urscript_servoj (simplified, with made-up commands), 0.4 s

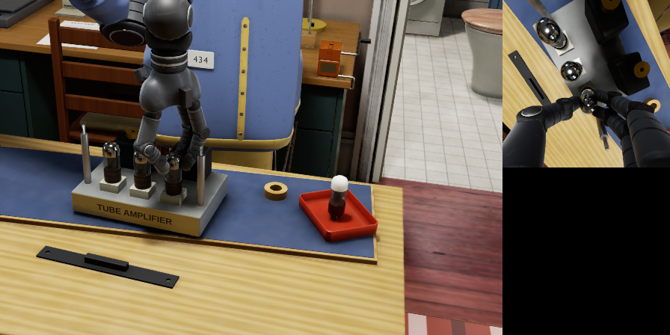R joints 137 25 -119 112 -67 36 40, 670 -73 142, -1 1 -100, -68 73 2, 18, tips 0 -20 175, 15 22 177, -15 20 177. Torso joints 452. Camera 1725 34 725, -87 3 -49, 1 100 5
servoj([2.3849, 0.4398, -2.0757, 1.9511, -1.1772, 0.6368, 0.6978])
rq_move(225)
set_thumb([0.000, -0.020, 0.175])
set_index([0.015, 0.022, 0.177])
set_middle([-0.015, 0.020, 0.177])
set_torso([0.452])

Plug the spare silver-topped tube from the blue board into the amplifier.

servoj([2.3895, 0.4384, -2.0738, 1.9489, -1.1812, 0.6372, 0.6934])
rq_move(250)
set_thumb([0.000, 0.003, 0.165])
set_index([0.015, 0.003, 0.171])
set_middle([-0.015, 0.001, 0.170])
